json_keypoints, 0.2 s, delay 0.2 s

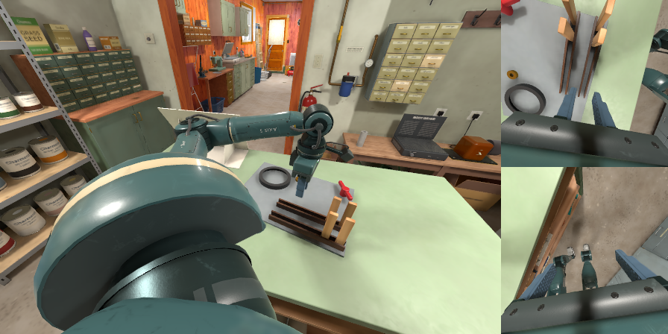R 379 -171 1079, 0 0 -100, 0 -100 0, 110. L 387 363 1027, 0 0 -100, -84 -54 0, 30. Base. Head 63 35. Camera 70 78 1389, 37 72 -58, 89 -46 0
{"right": {"points": [379.3, -171.0, 1198.8, 379.3, -106.1, 1078.8, 379.4, -236.1, 1078.8]}, "left": {"points": [386.9, 363.4, 1146.6, 365.4, 349.4, 1026.7, 407.9, 376.6, 1026.5]}, "base": [0.0, 0.0, 0.000], "head": [1.095, 0.618]}

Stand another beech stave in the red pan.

{"right": {"points": [379.3, -171.2, 1198.8, 379.3, -106.2, 1078.9, 379.3, -236.2, 1078.8]}, "left": {"points": [430.4, 281.8, 1138.3, 408.8, 267.9, 1018.4, 450.9, 295.7, 1018.2]}}
